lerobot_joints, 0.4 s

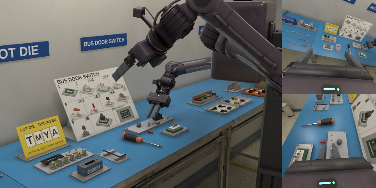R joints 27 45 -40 78 -64 10 -167, 484 -157 967, 9 74 -66, 99 -12 0, 19. L joints 113 147 -67 132 -83 34 -99, 256 463 1328, 73 -22 -64, -16 -97 16, 110. Torso joints 919. Base. Camera -199 1287 1510, 44 -86 -26, -89 -46 0
{"right_j1.pos": 27.3, "right_j2.pos": 44.8, "right_j3.pos": -40.0, "right_j4.pos": 77.8, "right_j5.pos": -64.4, "right_j6.pos": 9.9, "right_j7.pos": -167.0, "right_grip.pos": 17, "left_j1.pos": 112.8, "left_j2.pos": 146.8, "left_j3.pos": -67.4, "left_j4.pos": 132.0, "left_j5.pos": -82.8, "left_j6.pos": 33.6, "left_j7.pos": -99.0, "left_grip.pos": 100, "t1.pos": 918.7, "forward.pos": 0.0, "left.pos": 0.0, "turn_left.pos": 0.0}

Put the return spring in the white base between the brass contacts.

{"right_j1.pos": 32.0, "right_j2.pos": 43.0, "right_j3.pos": -46.4, "right_j4.pos": 71.5, "right_j5.pos": -62.3, "right_j6.pos": 12.3, "right_j7.pos": -169.1, "right_grip.pos": 17, "left_j1.pos": 112.8, "left_j2.pos": 146.9, "left_j3.pos": -67.4, "left_j4.pos": 132.0, "left_j5.pos": -82.8, "left_j6.pos": 33.7, "left_j7.pos": -99.1, "left_grip.pos": 100, "t1.pos": 918.9, "forward.pos": -0.1, "left.pos": -0.1, "turn_left.pos": 0.0}
